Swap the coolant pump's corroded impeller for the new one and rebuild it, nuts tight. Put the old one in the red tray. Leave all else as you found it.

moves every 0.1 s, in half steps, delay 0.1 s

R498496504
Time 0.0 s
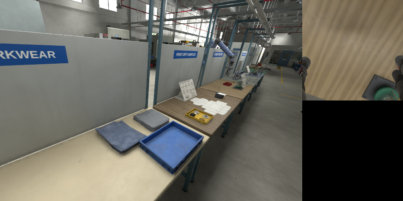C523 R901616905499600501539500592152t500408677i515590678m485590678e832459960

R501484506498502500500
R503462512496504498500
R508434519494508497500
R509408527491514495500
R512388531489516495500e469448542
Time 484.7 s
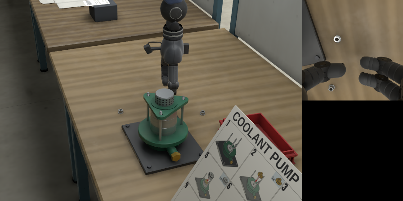C533 R515675534500600500495500600022t500477658i515521660m485522660e505525445

R459536463503500501500
R461534463
R468526469
R475520476
R479516483
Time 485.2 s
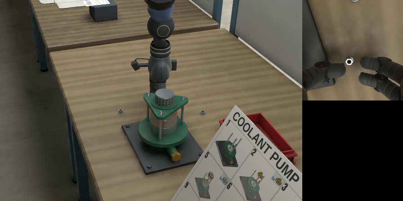C533 R506684525500600500494500600022t500477658i515521660m485522660e504524444

R488508489
hold
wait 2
R497498499
R497504499
R497508499
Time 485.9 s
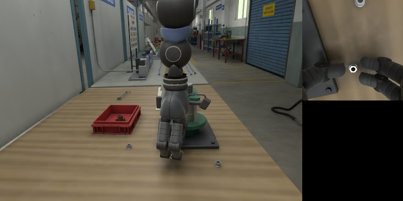C518 R514583378500600499465499406022t500477658i515521660m485522660e546420451

R502510501
R502508501
R503508499
R502496501
Rt500500501
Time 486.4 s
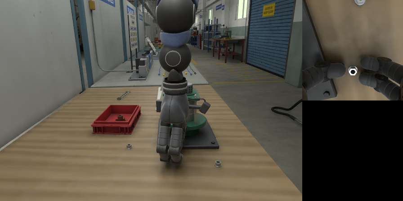C518 R514586378500600500465500406022t500477658i515521660m485522660e545422451

hold
hold
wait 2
R504498501500500500500t500502500i500498500m500498500
Rt500505500i500495500m500495500
R503496499t500505500m500495500
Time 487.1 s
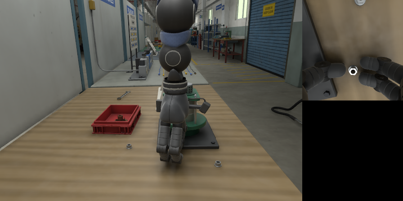C518 R514585378500600500466500406021t500478659i515520660m485521660e545422451

Rt500504500i500495500m500495500
Rt500503500i500495500m500495500
Rt500503500i500495500m500495500
Rt500504500i500495500m500495500
Rt500504500i500495500m500495500
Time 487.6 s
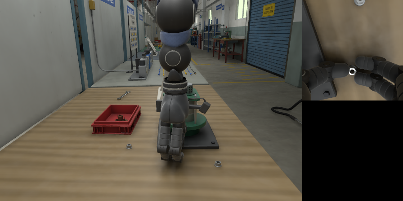C518 R514585378500600500466500406007t500484659i515513660m485513660e545422451

Rt500499500i500495500m500500499
Rt500501498i500500499m500498498
Rt500503497i500500498m500497497
Rt500505497i500499498m500496498
Rm500495498
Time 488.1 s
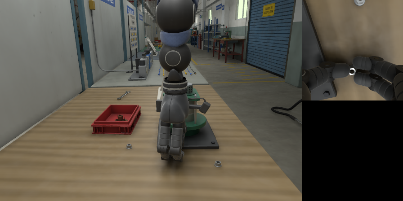C518 R514585378500600500466500406004t500485658i515509659m485513660e545422451

hold
Rt500505498i500499500
Rm500494497
Ri500499500m500493497
R502494501
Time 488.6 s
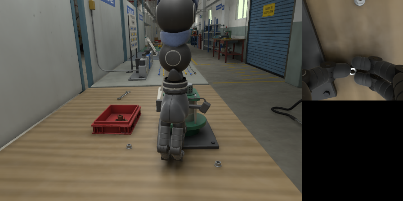C518 R514585378500600500466500406003t500485659i515507658m485513661e545422451

R502492501
R504488501
R504482501
R503470499
R502458501
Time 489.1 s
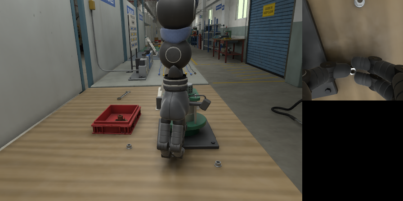C518 R514582378500600500466500406002t500486659i515507658m485514661e546420452

R502464501
hold
hold
hold
R503468502i500499500m500492496
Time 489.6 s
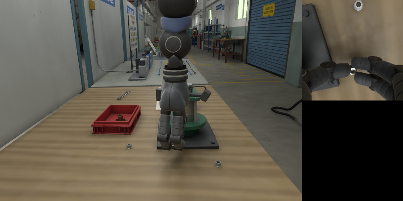C518 R514578378500600500466500406002t500486659i515507658m485514661e547417452

R505434503
R504404505
R506392506
R504382508
R505384511501498498500
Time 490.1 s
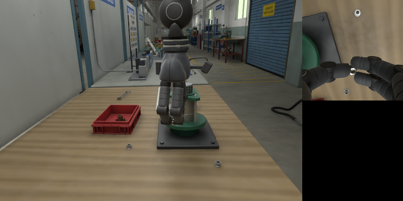C518 R515558379499600500465499406002t500486659i515506658m485513661e553406456

R512392529501496498500
R521410555501492498500
R531442583500490500500
R537472596500488500500
R533498591501488498500
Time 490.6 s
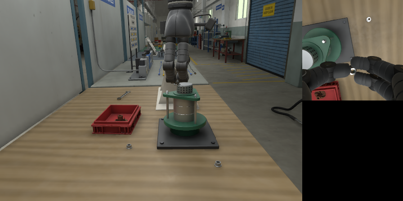C518 R520536395499600500472500404002t500486659i515506658m485513661e573385467

R526512573501490498500
R516524544
R508528520500498500500
R506520506
hold
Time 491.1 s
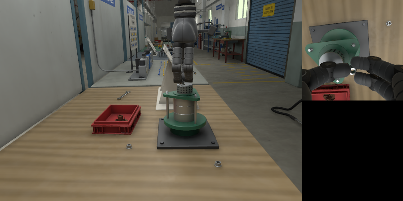C518 R524541406500600500477500403002t500486659i515506658m485513661e578383471

hold
hold
hold
hold
R501498498t500504498m500491495
hold
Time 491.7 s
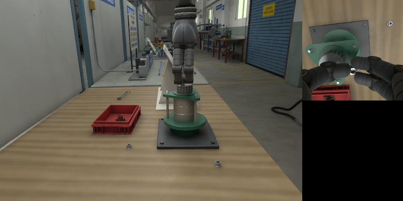C518 R524542406500600500477500403002t500486659i515506658m485513661e577384471

R501498498
hold
hold
hold
R518496495
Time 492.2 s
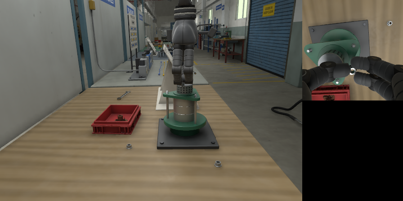C518 R524542405500600500477500403002t500485659i515506658m485513661e577384471

R535496490
R545500489
R544506491
R529514493
R512522496
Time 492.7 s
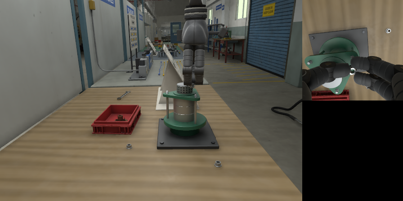C518 R532543404500600500477500403002t500485659i515506658m485513661e578383472

R503524499
R500520500
R502508501
hold
hold
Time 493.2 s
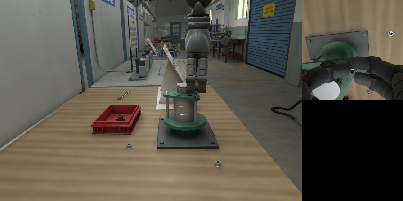C518 R533548403500600500477500403002t500485659i515506658m485513661e575386471

hold
hold
R501500498
R503502499
R503506499
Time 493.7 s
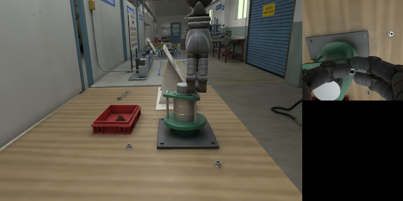C518 R533548403500600500477500403002t500485659i515506658m485513661e575386471

R503496499t500506497m500495498
R506494499
hold
Ri500499500m500495498
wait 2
R507496497
hold
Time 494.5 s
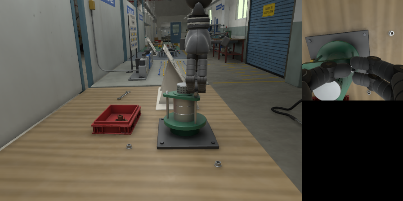C518 R532548403500600500477500403000t500486659i515505658m485510660e575386471

hold
hold
R506498499
R507502500
R503496499
R506496499
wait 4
R508496498
hold
R507494497
hold
hold
R503496499
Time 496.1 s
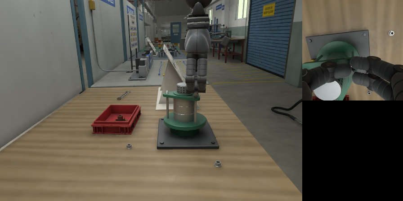C518 R532548404500600500477500403000t500487659i515505658m485510661e576386471

hold
hold
hold
R502498501
hold
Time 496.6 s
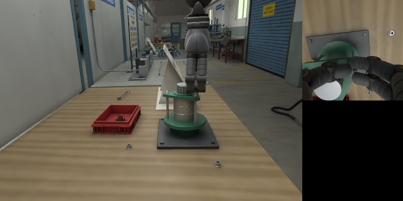C518 R532548404500600500477500403000t500487659i515505658m485509660e576386471

Rt500505497i500499500m500496498
R502496497t500504498
hold
Rt500501499i500501500m500501500
R507498497t500494501i500508502m500508502
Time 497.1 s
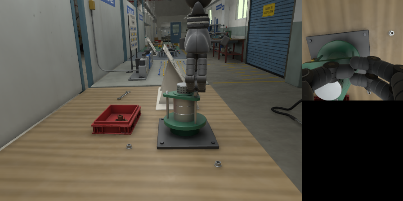C518 R532548404500600500477500403000t500491657i515505658m485505658e576386471

Rt500488501i500511501m500511501
R506498499t500487502i500515502m500514502
Ri500511501m500510501
Rt500496500
hold
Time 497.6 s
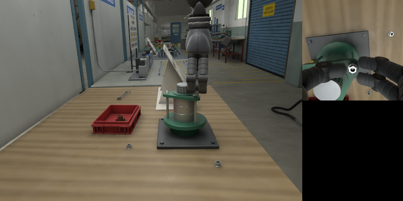C518 R533548403500600500477500403019t500478659i515519660m485519660e576386471

hold
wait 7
R506496499
R508496498
R509496497
R508498498
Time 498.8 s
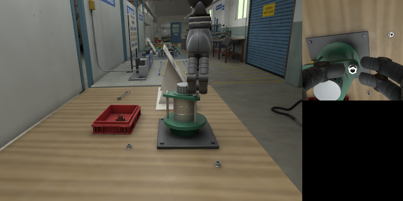C518 R534548403500600500477500403023t500476658i515522660m485521660e576386471

hold
hold
hold
R500506500
R499514502
R499510502
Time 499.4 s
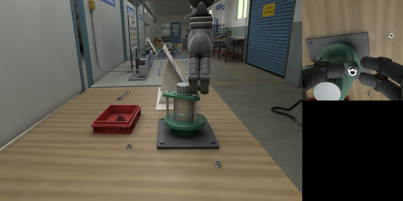C518 R534549403500600500477500403023t500476658i515522660m485521660e575387471

R500502500
hold
hold
hold
Rt500505501i500495500m500495500
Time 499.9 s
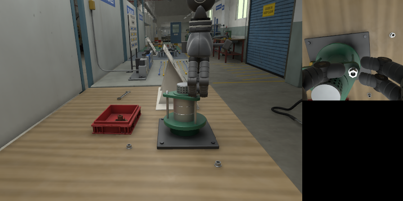C518 R534550403500600500477500403023t500476658i515522660m485521660e575387471

Rt500506501
Rt500505500i500495500m500495500
Rt500504500i500495500m500495500
Ri500495500m500495500
Rt500503500i500495500m500500499
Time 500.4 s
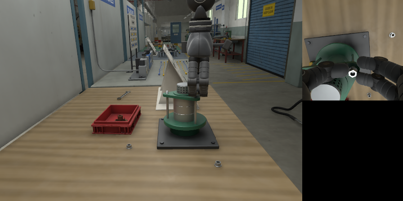C518 R534550403500600500477500403010t500483659i515515660m485516661e574387471

Rt500499500i500495500
Rt500499499i500495500
Rt500500499i500500499m500499499
Rt500504498i500499498m500496499
Rt500507497i500497498m500494498
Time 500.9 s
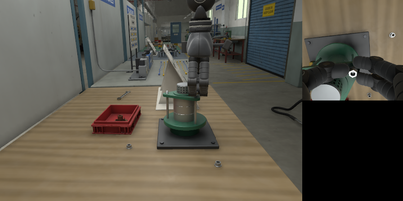C518 R534550403500600500477500403008t500483658i515510660m485517660e574387471

Rt500507496i500496498m500493497
Rt500506497m500494497
Rt500506497m500492497
R501498498500504500500
R502498497500532500500t500507497i500499500m500491496
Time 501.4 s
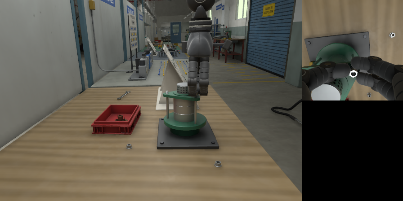C518 R534550403500600500477500403005t500485658i515506658m485517661e575387471

R501498496500562500500
R501500496500576500500t500507496i500498500
R499500494498580499500
R499500494498580499500
R498500496501574498500
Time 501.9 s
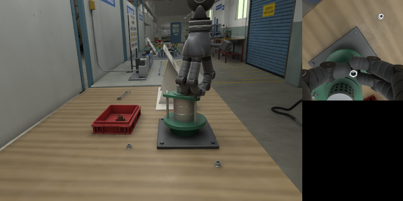C518 R533550402500600500422500437003t500485659i515504658m485517661e574391474

R499500497501546498500
R501500498500518500500
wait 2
Rt500505497m500493497
R501498498t500502499m500497499
Rt500499500i500501500m500501500
Rt500498500i500502500m500503500
Rt500496500i500504500m500504500
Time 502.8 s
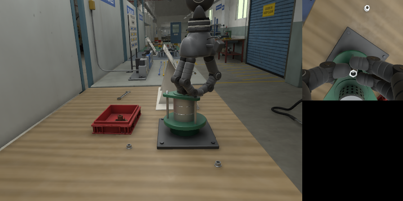C518 R533550402500600500411500455004t500485659i515504658m485517661e574392474

Rt500495500i500505500m500505500
Rt500489501i500517501m500511499
Rt500483501i500520502m500517504
Rt500482507i500530514m500523517
Rt500479517i500524518m500517515
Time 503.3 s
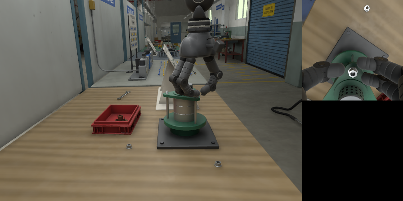C518 R533550402500600500411500455037t500469660i515523660m485533664e574392474

Rt500486515m500507509
Ri500507506m500503503
Ri500504503
Rt500499500m500501501
Ri500502501
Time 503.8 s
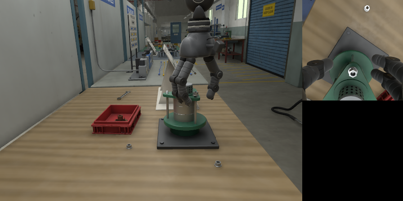C518 R533550402500600500411500455073t500452677i515546678m485548678e574392474

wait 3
R503496499
R503494499
R503492499
R502488501
R500486500
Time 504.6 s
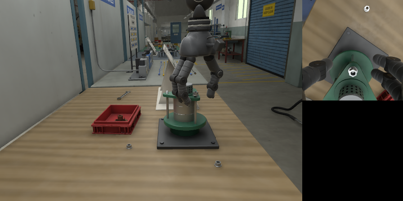C518 R533549402500600500411500455074t500451677i515547678m485547678e574391474

R497484501
R497486501
R497488501
R496490499
R496492499
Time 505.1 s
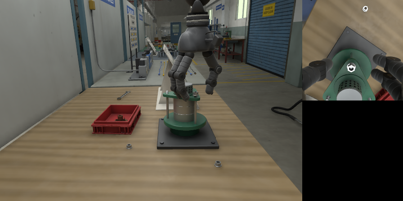C518 R532546402500600500411500455074t500451677i515547678m485547678e575390474

R496494499
R496496499
R496498499
R496498499
R496498499
